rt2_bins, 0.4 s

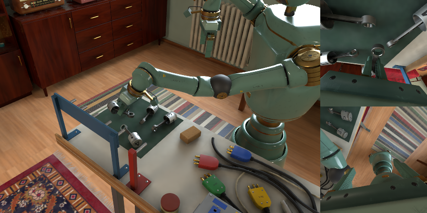R 405 56 1139, 0 0 -100, 0 -100 0, 110. L 743 209 932, 45 -10 -89, 52 84 17, 11. Camera 648 1024 1606, -6 -78 -62, -100 5 3

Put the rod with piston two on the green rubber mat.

0 128 128 128 128 128 128 0 129 127 107 128 128 128 255
